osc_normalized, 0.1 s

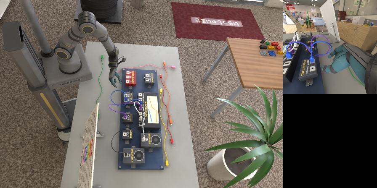R 314 -227 115, 30 -63 -72, -86 -50 7, 19, tips 12 17 104, 13 62 106, 6 36 62. Base. Camera 72 -900 1184, 29 44 -85, 91 -39 11

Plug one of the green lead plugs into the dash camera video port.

[-0.095, -0.038, -0.021, -0.031, -0.026, -0.155, 0.52, 0.000, 0.000, 0.000, 0.000, 0.000, 0.000, 0.000, 0.000, 0.000, 0.000, 0.000, 0.000]
